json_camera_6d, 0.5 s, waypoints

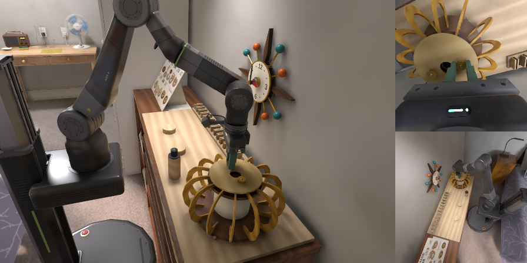R 106 100 791, -4 87 49, -7 -49 87, 22. Base. Camera 655, 4 -87 -49
{"arm": {"position": [0.106, 0.100, 0.791], "rotation": [-0.997, 0.003, -0.080, -0.071, -0.494, 0.866], "gripper": 0.022}, "base": [0.000, 0.000, 0.000]}

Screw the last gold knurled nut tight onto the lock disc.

{"arm": {"position": [0.106, 0.101, 0.791], "rotation": [-0.997, 0.001, -0.080, -0.070, -0.495, 0.866], "gripper": 0.037}, "base": [0.000, 0.000, 0.000]}
